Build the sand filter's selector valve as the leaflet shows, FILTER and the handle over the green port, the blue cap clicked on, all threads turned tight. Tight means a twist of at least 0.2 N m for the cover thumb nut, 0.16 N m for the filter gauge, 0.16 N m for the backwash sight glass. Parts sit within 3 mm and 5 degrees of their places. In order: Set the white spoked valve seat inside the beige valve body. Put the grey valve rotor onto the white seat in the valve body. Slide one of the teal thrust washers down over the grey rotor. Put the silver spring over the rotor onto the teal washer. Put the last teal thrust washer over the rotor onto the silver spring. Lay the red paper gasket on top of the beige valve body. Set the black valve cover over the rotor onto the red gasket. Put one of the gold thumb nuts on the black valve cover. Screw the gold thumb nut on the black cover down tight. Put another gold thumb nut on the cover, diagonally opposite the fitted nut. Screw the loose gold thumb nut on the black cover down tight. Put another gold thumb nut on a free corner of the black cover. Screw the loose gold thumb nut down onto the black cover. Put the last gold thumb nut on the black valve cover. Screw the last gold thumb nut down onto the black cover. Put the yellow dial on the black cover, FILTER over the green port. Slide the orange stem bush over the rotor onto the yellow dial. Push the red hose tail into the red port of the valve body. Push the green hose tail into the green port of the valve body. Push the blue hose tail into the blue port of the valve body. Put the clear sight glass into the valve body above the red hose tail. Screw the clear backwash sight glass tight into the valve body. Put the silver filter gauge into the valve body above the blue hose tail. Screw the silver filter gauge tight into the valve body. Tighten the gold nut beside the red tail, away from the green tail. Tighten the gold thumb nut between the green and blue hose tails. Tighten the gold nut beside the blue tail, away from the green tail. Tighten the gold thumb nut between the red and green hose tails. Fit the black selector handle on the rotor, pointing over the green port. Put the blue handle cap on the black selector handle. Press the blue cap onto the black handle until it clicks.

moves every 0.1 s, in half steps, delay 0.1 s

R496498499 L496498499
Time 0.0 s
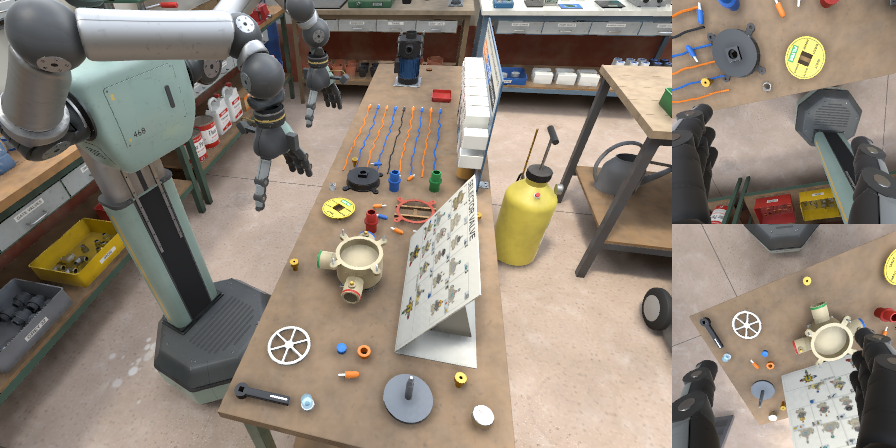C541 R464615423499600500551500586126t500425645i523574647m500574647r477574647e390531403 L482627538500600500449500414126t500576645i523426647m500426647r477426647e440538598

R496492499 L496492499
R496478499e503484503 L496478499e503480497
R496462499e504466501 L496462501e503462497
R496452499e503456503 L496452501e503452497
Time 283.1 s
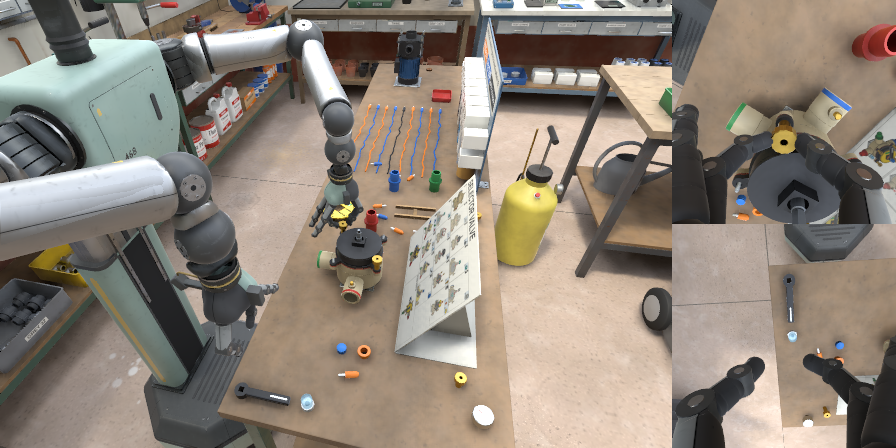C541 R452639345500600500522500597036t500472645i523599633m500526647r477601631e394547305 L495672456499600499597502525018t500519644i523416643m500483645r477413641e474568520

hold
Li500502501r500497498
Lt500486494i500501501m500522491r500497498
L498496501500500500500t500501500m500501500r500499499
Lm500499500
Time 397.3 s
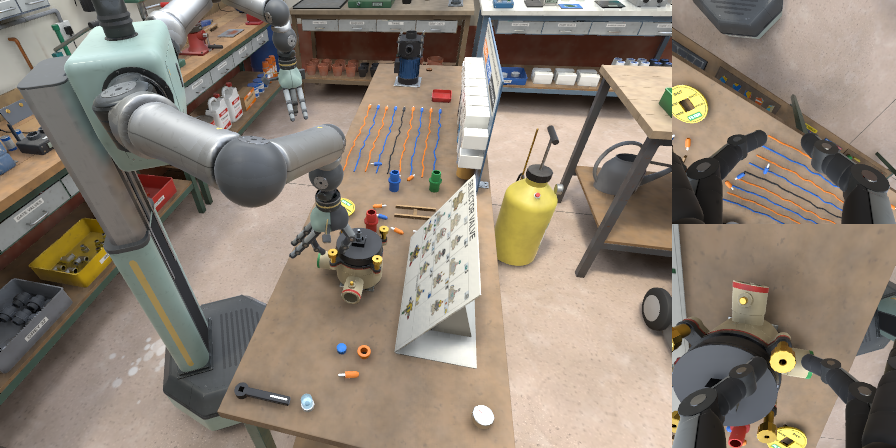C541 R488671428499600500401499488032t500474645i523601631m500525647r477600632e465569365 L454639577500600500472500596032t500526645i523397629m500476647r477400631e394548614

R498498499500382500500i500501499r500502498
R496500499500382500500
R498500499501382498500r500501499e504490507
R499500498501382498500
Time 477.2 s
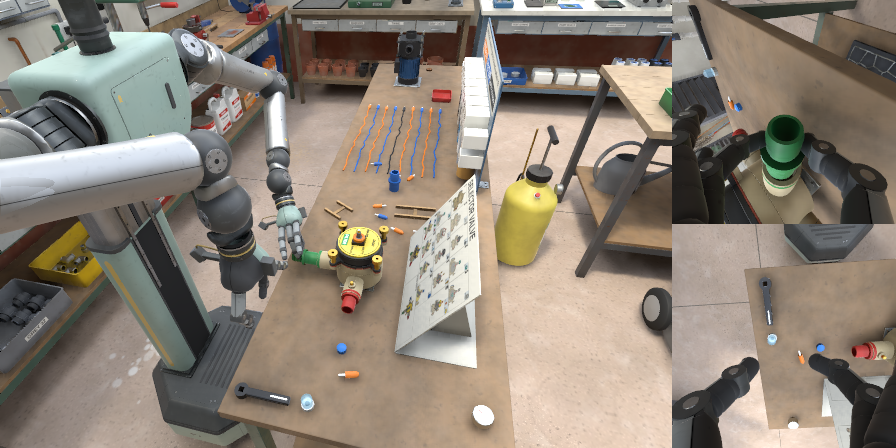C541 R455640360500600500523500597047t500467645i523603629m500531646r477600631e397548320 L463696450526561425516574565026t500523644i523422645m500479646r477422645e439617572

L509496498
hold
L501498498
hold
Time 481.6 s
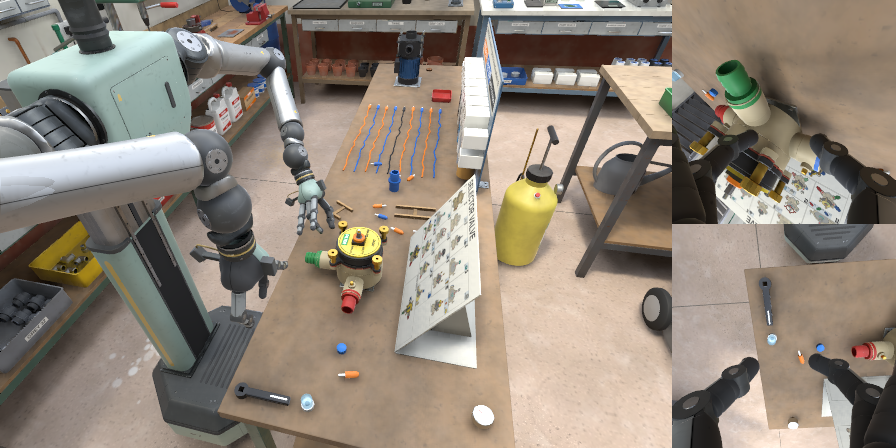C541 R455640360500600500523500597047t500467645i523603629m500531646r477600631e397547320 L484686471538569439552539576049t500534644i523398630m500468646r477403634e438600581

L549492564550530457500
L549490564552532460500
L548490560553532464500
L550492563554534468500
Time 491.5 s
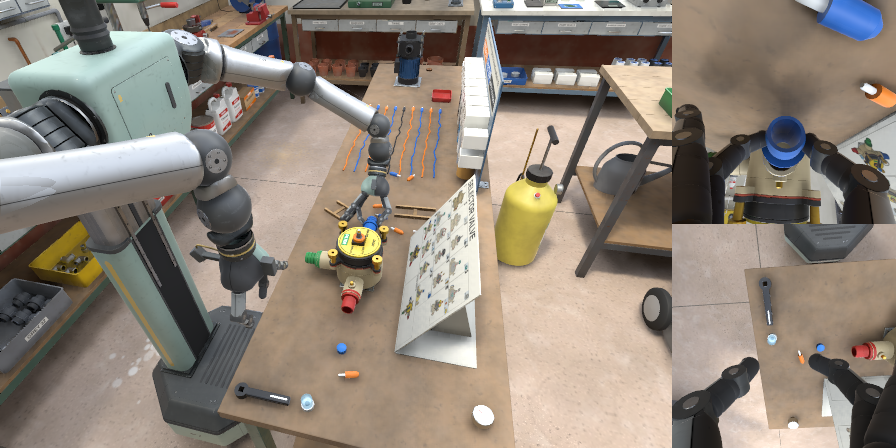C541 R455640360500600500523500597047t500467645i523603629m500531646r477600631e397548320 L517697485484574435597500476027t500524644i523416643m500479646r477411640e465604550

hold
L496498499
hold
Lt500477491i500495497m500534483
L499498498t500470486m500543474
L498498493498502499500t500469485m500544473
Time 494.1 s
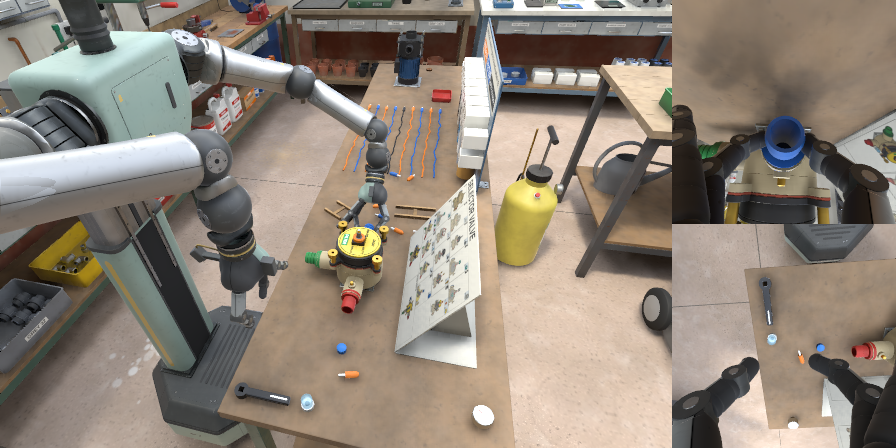C541 R455640360500600500523500597047t500467645i523603629m500531646r477600631e397548320 L515696474483573433597500476026t500523644i523411640m500479646r477411640e465606548

L491498485
hold
hold
hold
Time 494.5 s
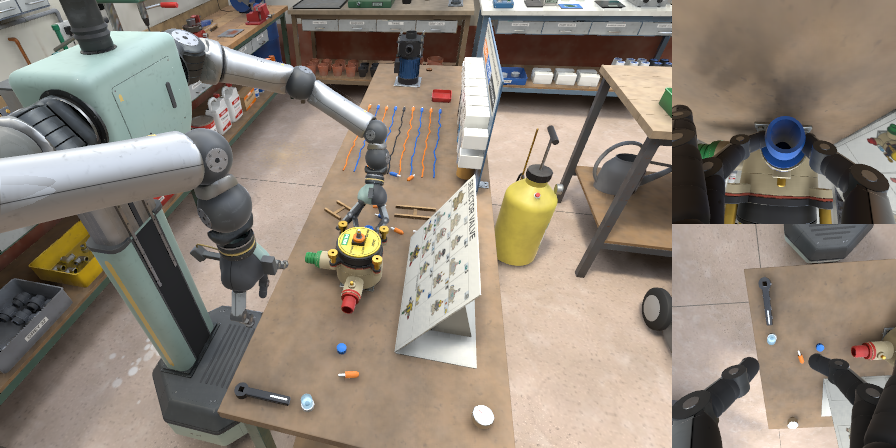C541 R455639361500600500523500597047t500467645i523603629m500531646r477600631e397548320 L514696473483573434597500476026t500523644i523411640m500479646r477411640e465606548

hold
L493498496t500484494m500526489
L494498498t500499500m500501500
Lt500501500m500499500
hold
Lt500500499m500499500
hold
Lt500504500i500499499m500494501r500499499
Lt500508501i500493495m500489501r500493495
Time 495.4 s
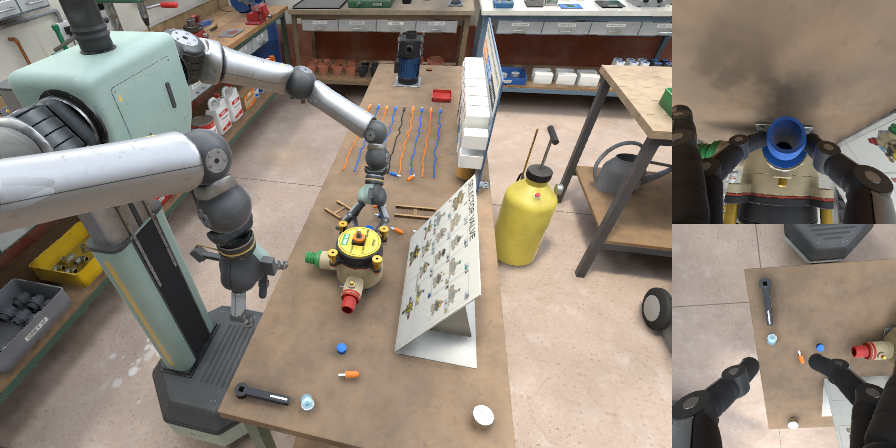C541 R455640360500600500523500597047t500467645i523603629m500531646r477600631e396548320 L514696473483573434597500475031t500527644i523411640m500478646r477411640e465606548

Lt500509501i500494496m500487501r500494496
Li500488491m500494500r500488491
Li500492494r500492494
Lt500501500i500492493m500501500
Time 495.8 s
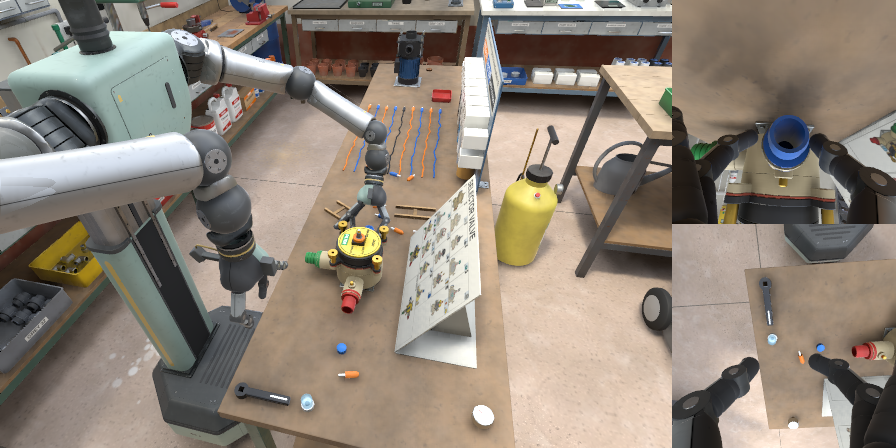C541 R455640360500600500523500597047t500467645i523603629m500531646r477600631e396548320 L514696472483573434597500475049t500534645i523404635m500467647r477403634e465606548

Lt500498500r500496496
Lm500501500
Li500496496r500496496
L499498502r500497498
hold
Li500497498r500496496
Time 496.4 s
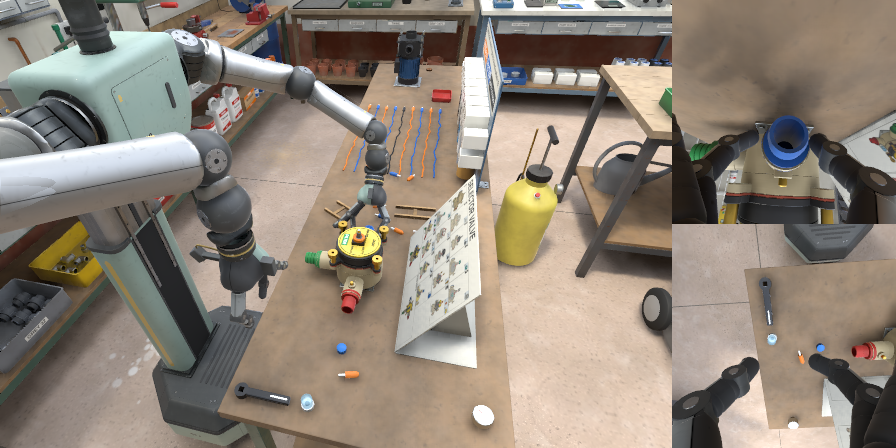C541 R455640360500600500523500597047t500467645i523603629m500531646r477600631e397548320 L514696472483573433597500475048t500533645i523400632m500468647r477401632e465606548

Lr500498498
Li500497497
R501508498497484497500t500502500m500498500r500502498 L499482504r500499499
R506524493494456492500t500508498i500498502m500489498r500500499 L499454512i500499499
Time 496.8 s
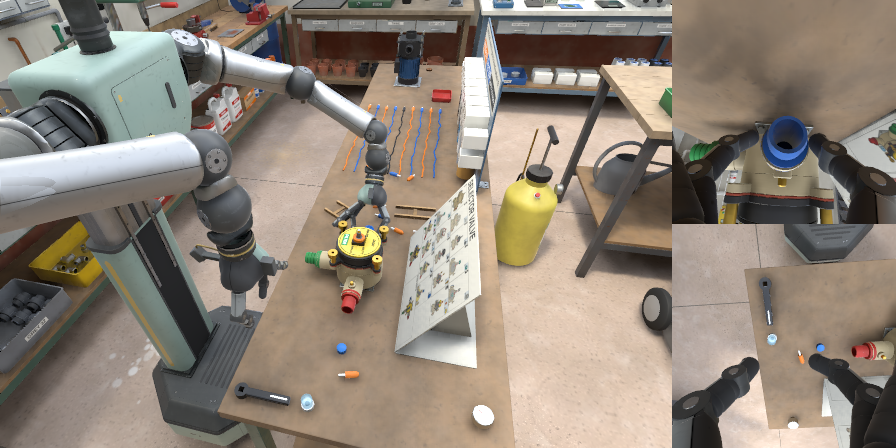C541 R455640360500600500523500597047t500467645i523603629m500531646r477600631e397548320 L514696473483573433597500475047t500533645i523398630m500468647r477398630e465606548

R509536490490436489500t500502500i500499500m500497500r500502498 L494432521505494503500
R509542488488430489500i500500499m500501500 L484422531513482512500
R509542488486430490500r500503498e505514497 L476422535524468521500
R511540488486430490500i500502498e504510499 L470430538533458525500
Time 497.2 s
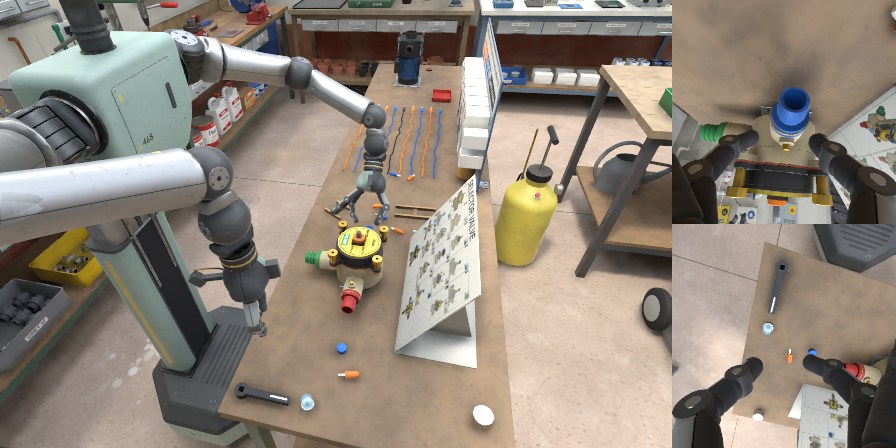C541 R457647358507600495482506598039t500470645i523600632m500527646r477598633e397551319 L513684477484575436598505482047t500533645i523397629m500468647r477397629e463600557

R511540488484430492500t500499500i500502498r500504496e506514500 L468434537537450526500
R511540488481430493500r500503497e505532495 L467434539537446526500e491460529
R511540488479430493500r500502498e504538493 L465436540535444524500e496452524
R512540487477430494500i500502498e500542492 L465434540536442520500e499440518
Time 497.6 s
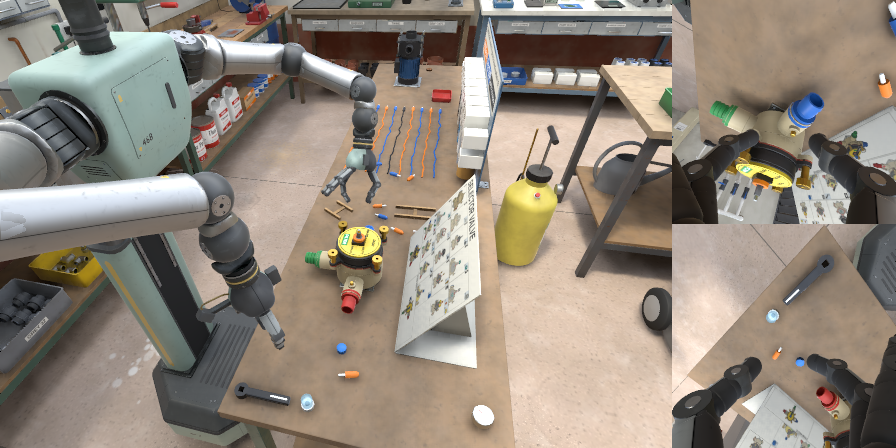C541 R460656355517598490436519575043t500469645i523598633m500530646r477602630e397555319 L507670486489587452595523520047t500533645i523397629m500468647r477397629e459592566

R509540488476432496500e503536495 L463436540535442517500e503434513
R511540488476434498500e501536496 L463434540534440513500e502428507
R512540487474434497500e499536496 L462438542532440510500e501428504
R510540486472434497500 L463438540531438508500e502426501
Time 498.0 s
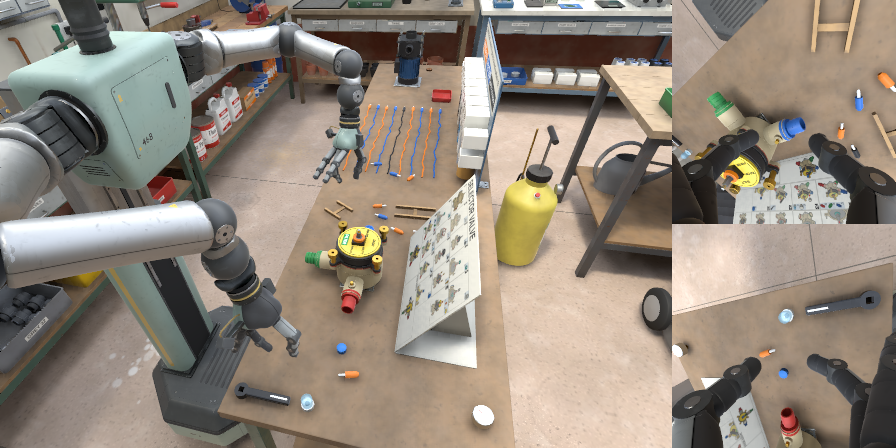C541 R464665352526595484409530530043t500469645i523596635m500530646r477602629e398563317 L499656495494596473573523564047t500533645i523397629m500468647r477397629e458578571

R511538488469436498500e501532498 L468442537528442503500e502430494
R511540488467434500500e501536498 L471448534525448500500e503438488
R511542488467436502500i500504497e502532501 L475460526520458501500e504444486
R511538488467438502500e496534499 L480468522515468500500e502448484
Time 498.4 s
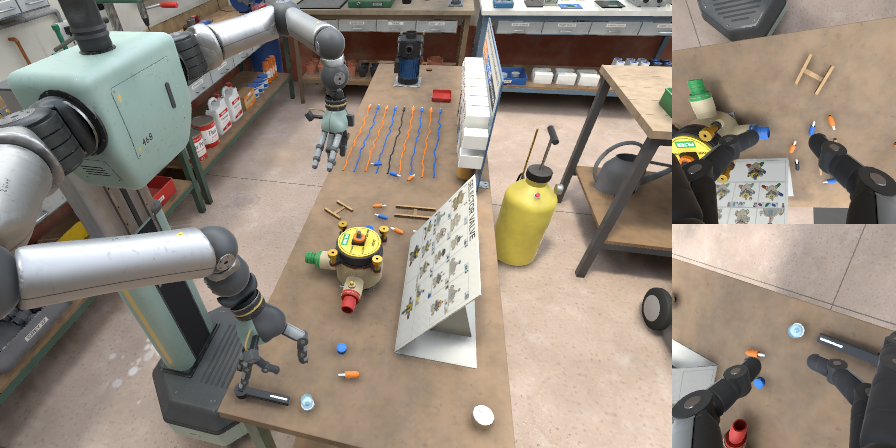C541 R467674350535591479408530476043t500469645i523596635m500530646r477602629e397570317 L493644503499600492539508592047t500533645i523397629m500468647r477397629e457563571

R511538490464438503500e498532499 L488478515511478499500e501462488
R509538490462438505500i500504496e498532499 L494488507e502480492
R509538490464442505500i500504496e495534503
R508540492466448506500e496536501 L498500501
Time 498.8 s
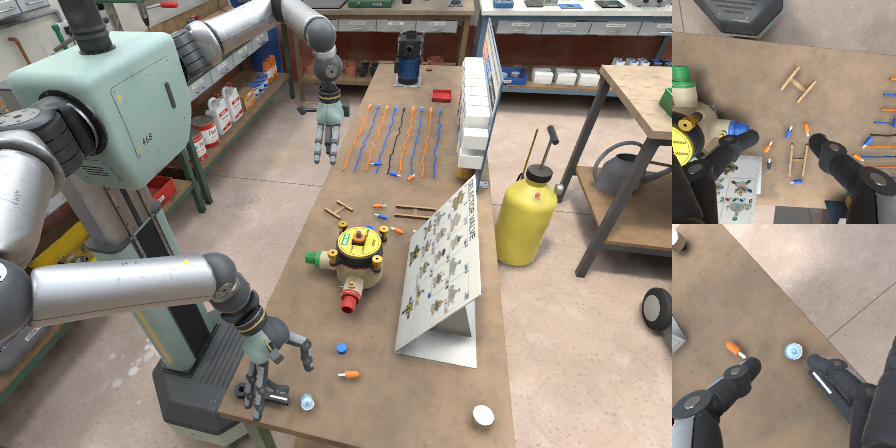C541 R469683347544586474429515431043t500469645i523599632m500530646r477602629e397577317 L490639506501600500523500597047t500533645i523397629m500468647r477397629e456555570

R506538493475464502500e498530501
R501536496487484501500e503526503
R498524499e505518503
R499510502e507508504
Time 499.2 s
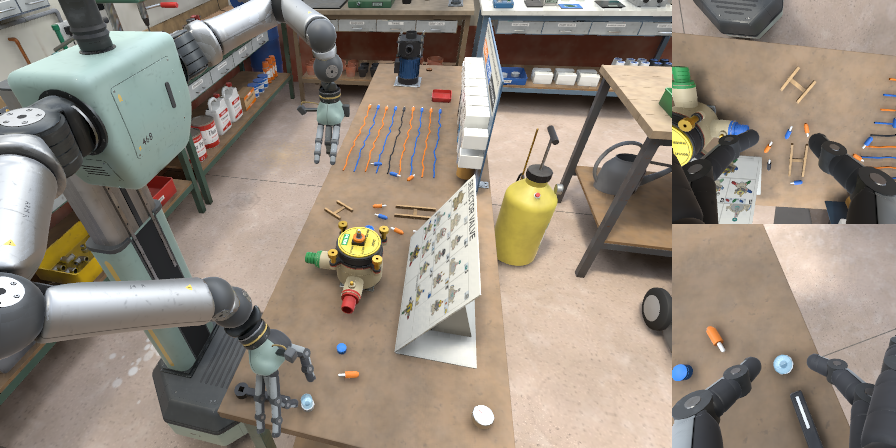C541 R471692345549582471450499414043t500469645i523599633m500530646r477602629e396583317 L490639506500600500523500597047t500533645i523397629m500468647r477397629e456555570

Re506500502
hold
R498498501
hold
hold
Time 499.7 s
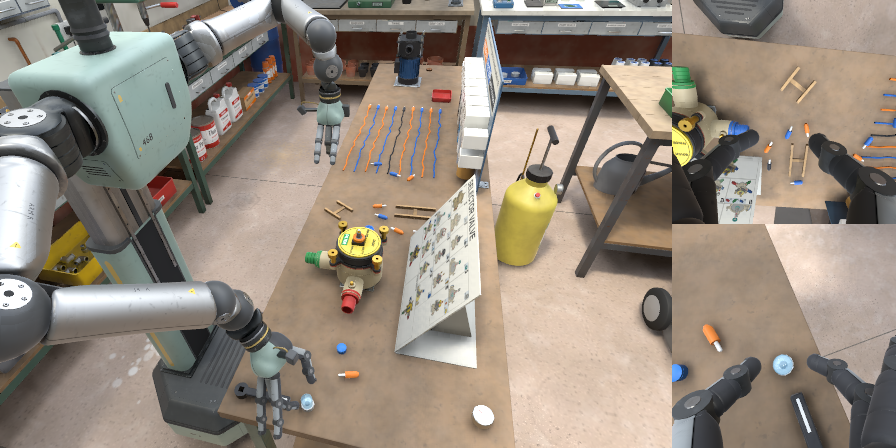C541 R471693345549582471450499414043t500469645i523599633m500530646r477602629e397584317 L490639506500600500523500597047t500533645i523397629m500468647r477397629e456555570

L496500499
L497500497
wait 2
L498498501
R498502501
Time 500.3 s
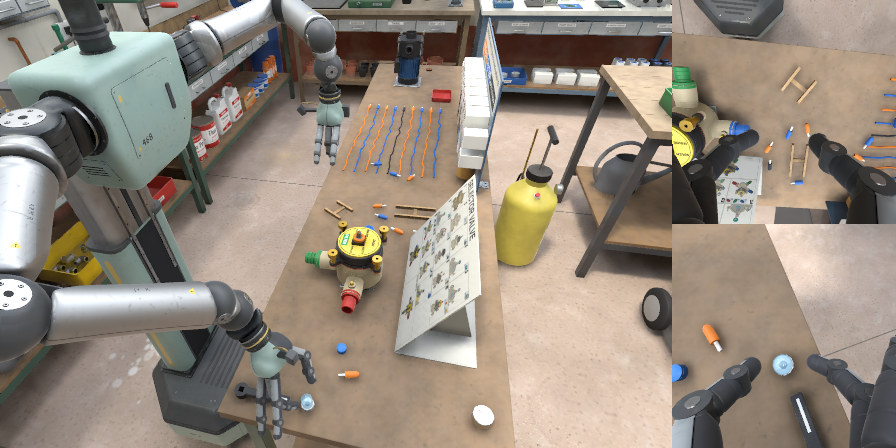C541 R471693345549582471450499414043t500469645i523599633m500530646r477602629e397584317 L490640506500600500523500597047t500533645i523397629m500468647r477397629e456555569

R498518501
R499536502
R499544502
R499542502
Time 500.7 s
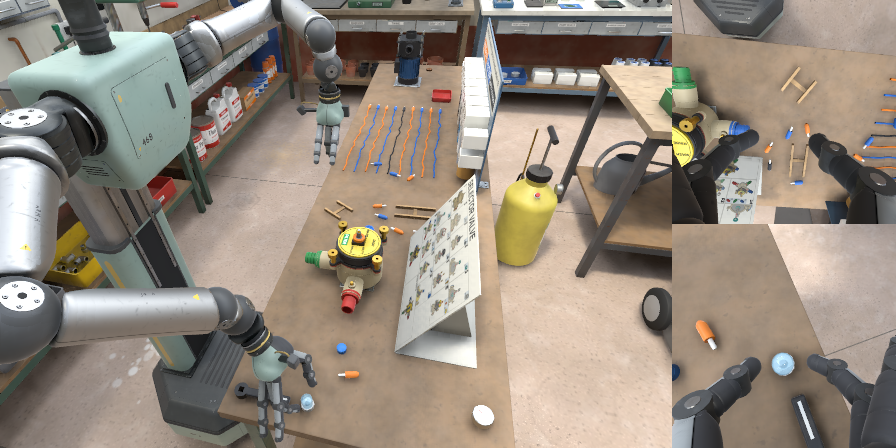C541 R471699345549582471450499414043t500469645i523599633m500530646r477602629e398586318 L490640506500600500523500597047t500533645i523397629m500468647r477397629e456555569

R498530501e501524504
R498516499e492520500
hold
hold
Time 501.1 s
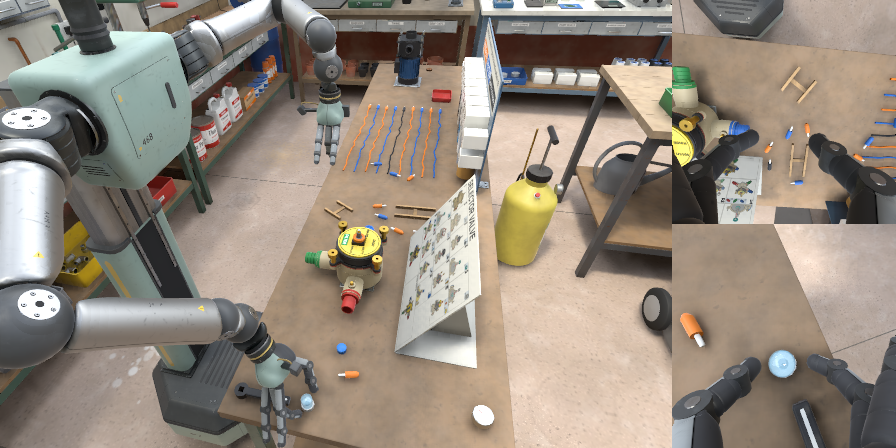C541 R471705346549582471450499414043t500469645i523599633m500530646r477602629e399591319 L490640506500600500523500597047t500533645i523397629m500468647r477397629e456555569

hold
Rt500504500m500497501
Rt500507500m500494501
R498500501t500510500m500491500
Rt500511500m500489500
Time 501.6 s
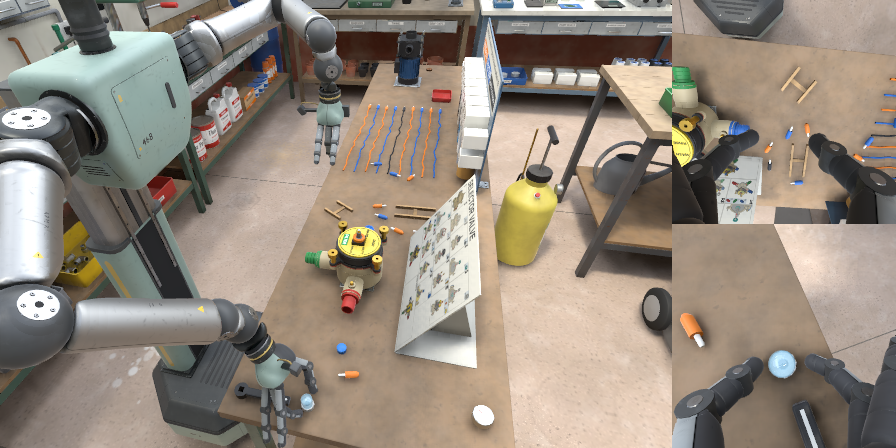C541 R471705346549582471450499414037t500472645i523599633m500527647r477602629e399591319 L490640506500600500523500597047t500533645i523397629m500468647r477397629e456555569

Rt500502500i500504497m500496499
Rt500506498i500502498m500490497r500497503
Rt500502500i500503497m500498500r500501500
Rt500501500i500502498m500499500
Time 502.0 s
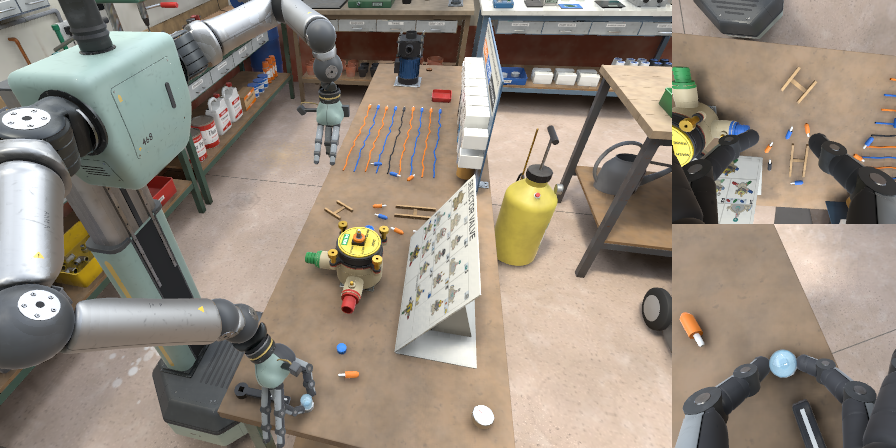C541 R471705346549582471450499414022t500479645i523600631m500518646r477602630e399591320 L490640506500600500523500597047t500533645i523397629m500468647r477397629e456555569

Rt500506498i500499501m500493498r500499501
Rt500510496i500494505m500485494r500496504
Rt500512496m500482493r500493506
Ri500494505r500492506
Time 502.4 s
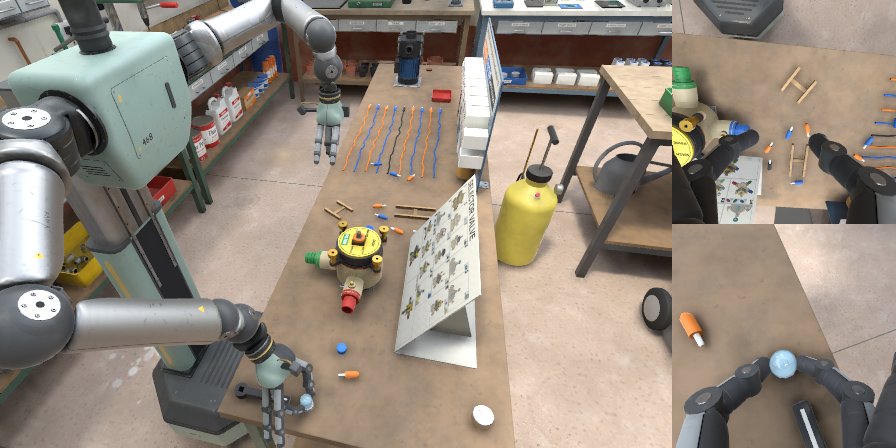C541 R471705346549582471450499414019t500480644i523599633m500517646r477600632e399591320 L490640506500600500523500597047t500533645i523397629m500468647r477397629e456555569

Rt500512496i500494505m500483493r500493505
Ri500493505r500494505
Rr500493504
Rt500511496i500496503r500493504
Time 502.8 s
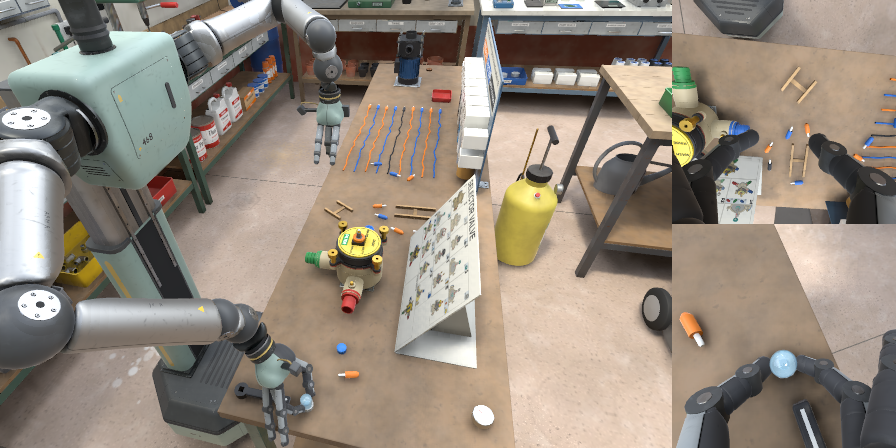C541 R471705346549582471450499414019t500481644i523591638m500517646r477592638e399591320 L490640506500600500523500597047t500533645i523397629m500468647r477397629e456555569

Ri500495503r500494504
Rr500494503
Ri500498501r500494503
Ri500498501r500497501
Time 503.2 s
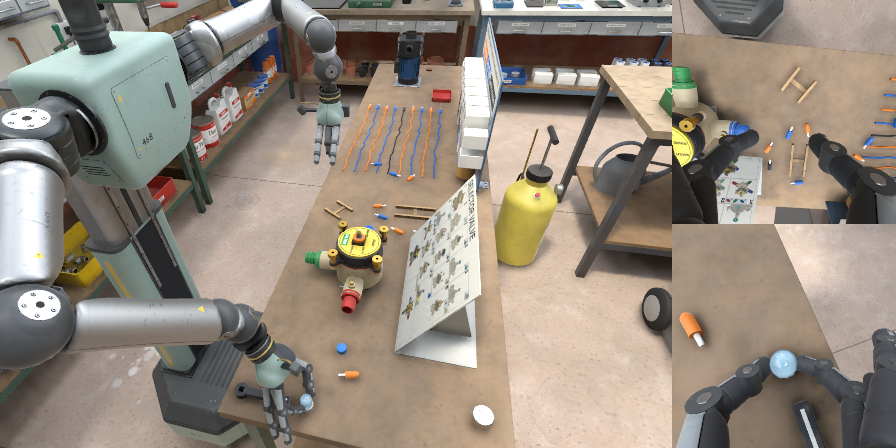C541 R471705346549582471450499414019t500481644i523586642m500517646r477584643e399591320 L490640506500600500523500597047t500533645i523397629m500468647r477397629e456555569

Ri500498501m500482493r500497501
Rr500497501
R498492499
R498480499i500498501
R498466499
R499452502
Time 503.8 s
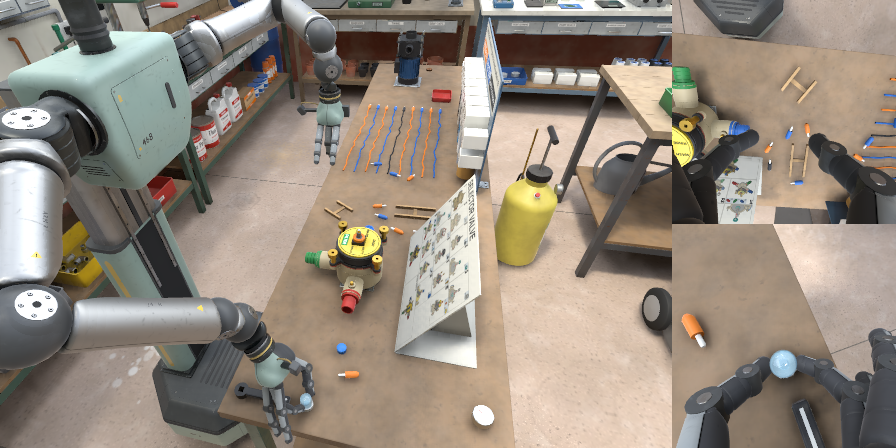C541 R471703345548582471450499414019t500481644i523584643m500517646r477578645e398590319 L490640506500600500523500597047t500533645i523397629m500468647r477397629e456555569

R499444502i500498501
R498444501
R498456499
R498478499
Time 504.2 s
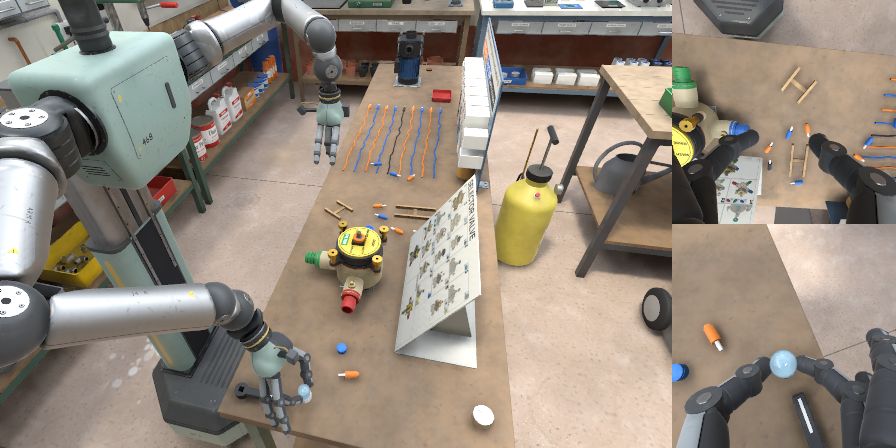C541 R471692346549582471450499414019t500481644i523582644m500517646r477578645e395586317 L490640506500600500523500597047t500533645i523397629m500468647r477397629e456555569

hold
R498500501500498500500
hold
hold
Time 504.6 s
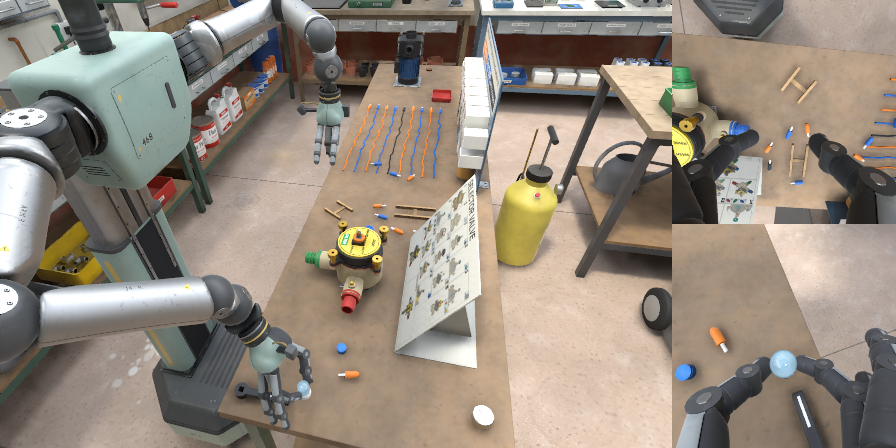C541 R471690346549582471450499413019t500481644i523581644m500517646r477578645e394585316 L490640506500600500523500597047t500533645i523397629m500468647r477397629e456555569

hold
R504494516520524493500 Lt500504500m500496500
R513488530543548486500 Lt500505500m500495500
R515486537551560486500 Lt500505500
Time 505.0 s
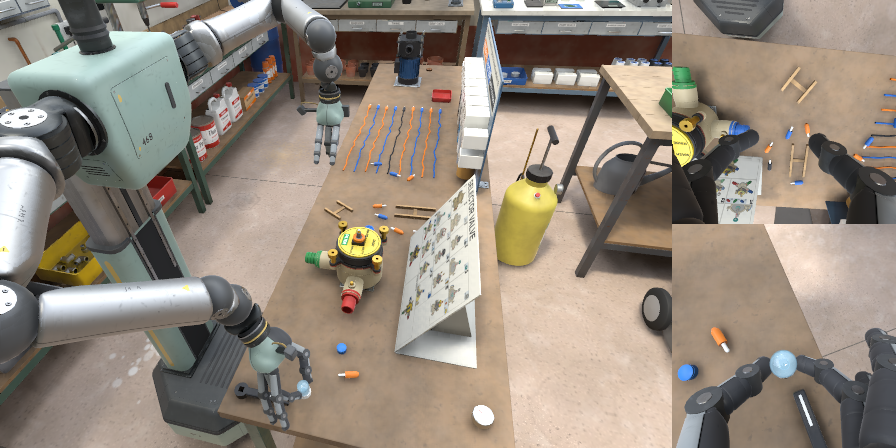C541 R472689347549583473445505417019t500481644i523581644m500517646r477578645e394585316 L490640506500600500523500597048t500533645i523397629m500468647r477397629e456555569

R513486536549560488500
R515486537549560488500
R515488537548560490500e515504506
R516486535549560494500
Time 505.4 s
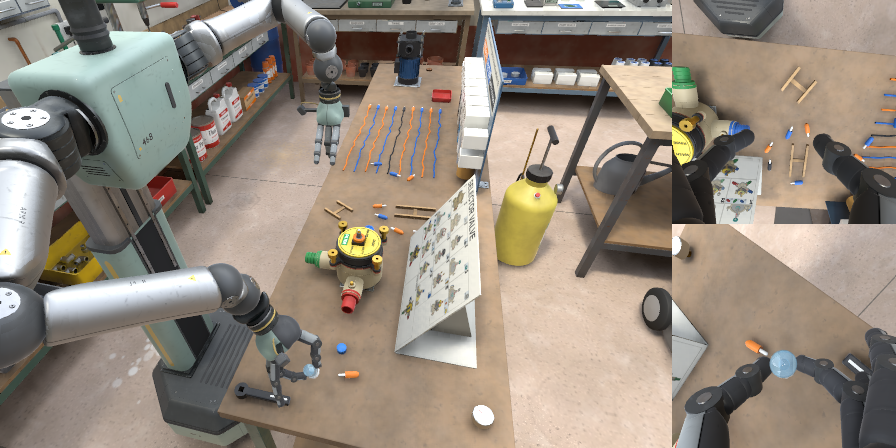C541 R475687355547587483417536457019t500481644i523581644m500517646r477578645e395587317 L490640506500600500523500597056t500538645i523397629m500464647r477397629e456555569

R515484537549562496500
R513488536548562498500
R514488535546562497500
R514486535548564500500
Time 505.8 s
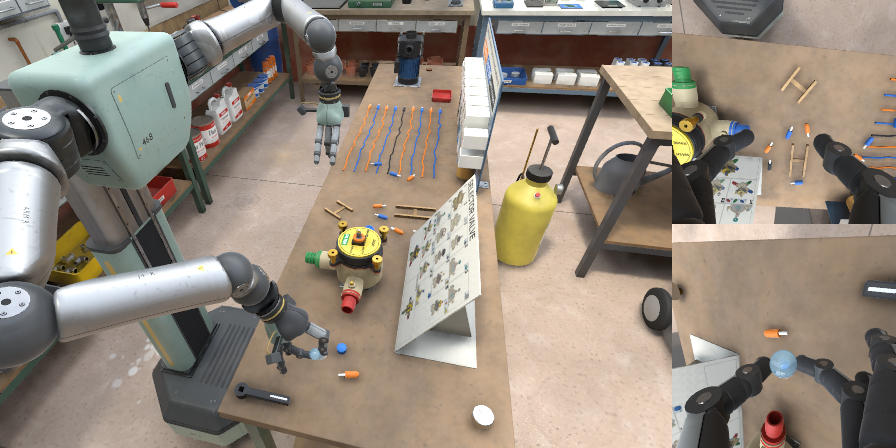C541 R478685363544589493411545512019t500481644i523581644m500517646r477578645e397589318 L490640506500600500523500597057t500538645i523397629m500464647r477397629e456555569

R514488535547562504500
R515488537546562506500
R513486536544562507500
R513486536543564509500e518506509
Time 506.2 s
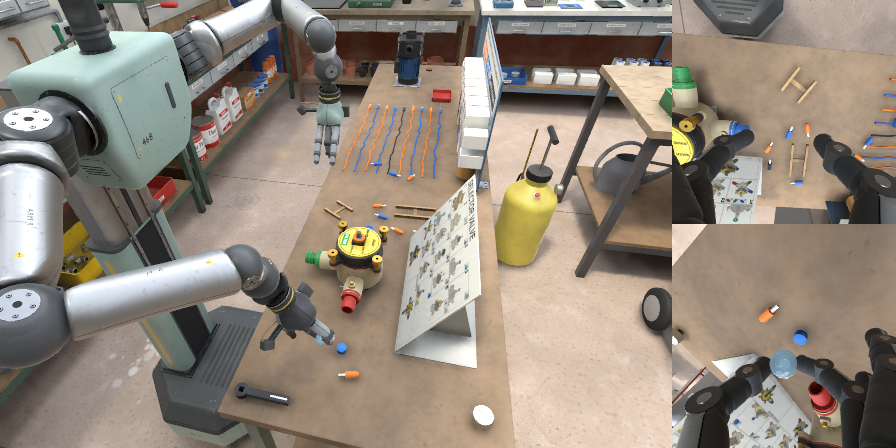C541 R482682371542591504430530565019t500481644i523581644m500517646r477578645e400591320 L490640506500600500523500597057t500538645i523397629m500464647r477397629e456555569

R514486535545564512500e520506511
R516486535544564513500e518510511
R514488535544566515500e517516513
R513488536541564517500e519514513
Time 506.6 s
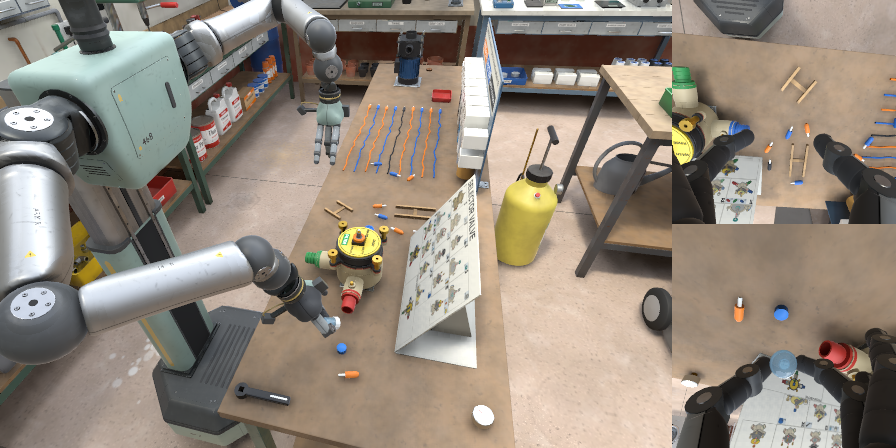C541 R485680379538591514469499595019t500481644i523581644m500517646r477578645e403593322 L490640506500600500523500597057t500538645i523397629m500464647r477397629e456555569

R514488535541562519500
R515488537540564521500
R515488537540564523500
R513486536539564525500
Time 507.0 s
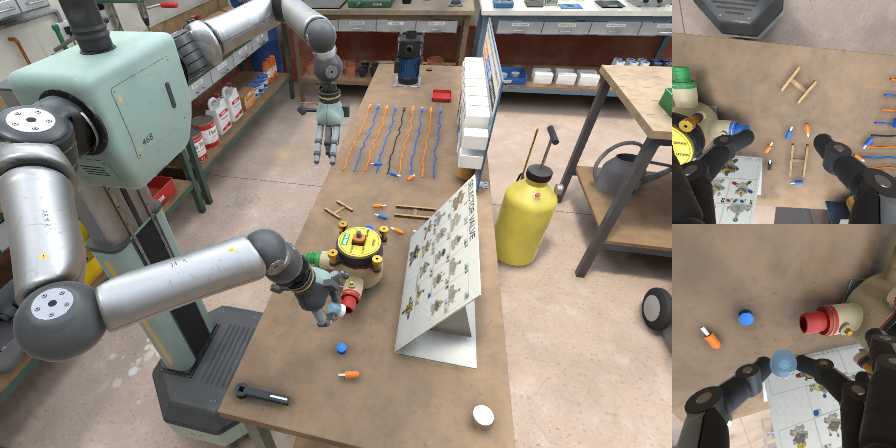C541 R489677387534591524517469593019t500481644i523581644m500517646r477578645e407596325 L490640506500600500523500597057t500538645i523397629m500464647r477397629e456555570

R514486535539564527500
R513488536538562528500
R516488535536562530500
R514488535535562532500e524512521
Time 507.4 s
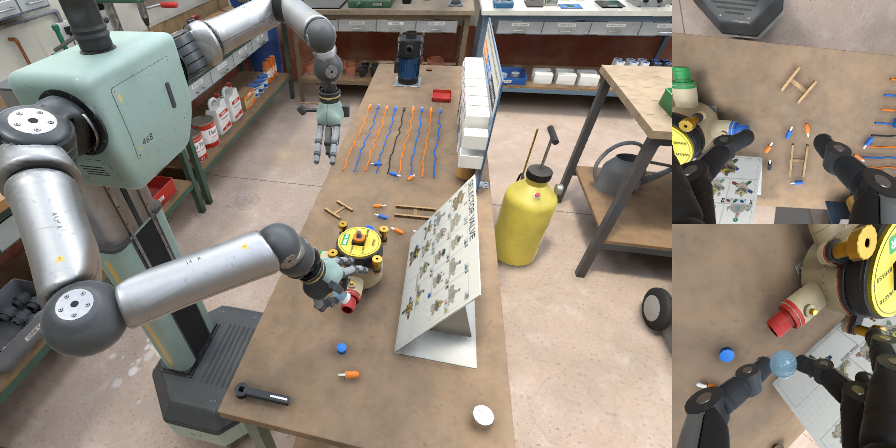C541 R492675395530589534564455562019t500481644i523581644m500517646r477578645e410600328 L490640506500600500523500597057t500538645i523397629m500464647r477397629e456555570

R514488535535562534500
R514488533533560533500
R514492535534560538500
R514492535533560540500
